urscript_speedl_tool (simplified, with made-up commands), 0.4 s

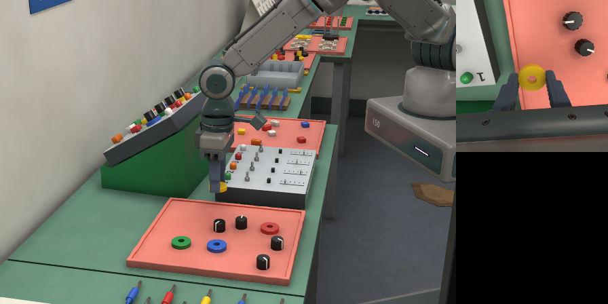R -22 564 1240, -1 100 -1, -22 -1 -98, 36. Base. Camera 1420, 0 37 93, 100 0 0

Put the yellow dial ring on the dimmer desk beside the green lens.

speedl(in_tool([0.088, -0.197, -0.025, 0.00, 0.01, 0.00]), a=5)
rq_move(255)
set_base([0.000, 0.000, 0.000])
